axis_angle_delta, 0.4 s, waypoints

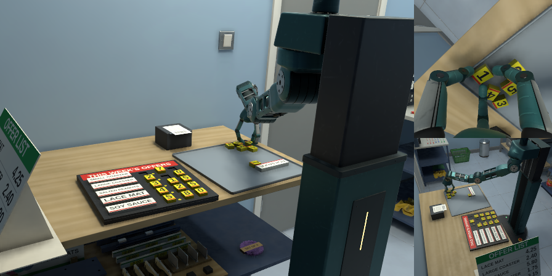R 625 -302 805, 0 1 -100, -38 93 1, 41, tips 0 -28 151, 25 15 152, -25 15 152. Base. Camera -674 781 1377, 79 -52 -32, -54 -84 5

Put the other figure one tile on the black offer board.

position: 0.0 0.0 -0.1; rotation: 0.72 0.70 -0.02 0.1; gripper: 3.4; thumb: 0.0 0.1 0.1; index: -0.1 -0.1 0.0; middle: 0.2 -0.1 0.0
base: 0.0 0.0 0.0
